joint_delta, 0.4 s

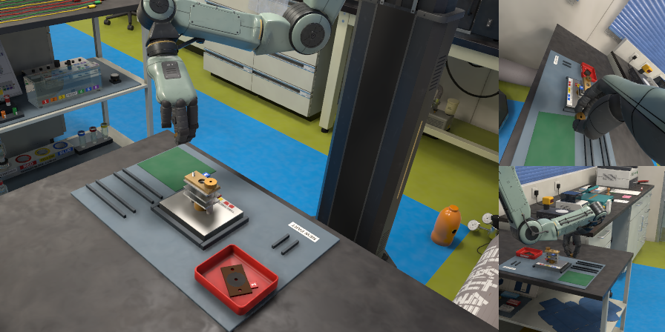R joints 30 16 87 38 -105 -90, 528 -127 125, 0 -1 -100, 36 93 -1, 15, tips 20 38 148, 30 70 149, 9 75 150, -14 51 68. Torso joints 762. Base. Camera 1066 585 641, -61 -57 -56, -71 70 8

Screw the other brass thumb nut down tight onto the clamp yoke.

R383589390487414353485t501511497i499495498m500494498r500501499 B500500500
